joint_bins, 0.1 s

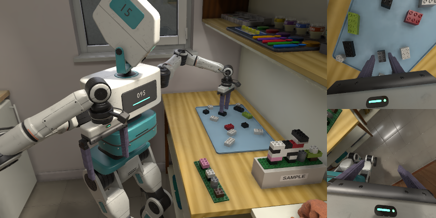R joints 106 73 -69 132 -60 113 -114, 278 -290 262, 0 0 -100, 0 -100 0, 128. L joints 77 112 -92 87 -84 76 -30, 209 680 49, 0 0 -100, -7 -100 0, 50. Torso joints 335. Base. Camera 822 -655 775, -58 68 -45, 77 64 -2

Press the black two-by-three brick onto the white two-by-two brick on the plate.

128 128 128 128 128 128 128 255 127 126 124 127 129 124 128 100 128 128 128 128
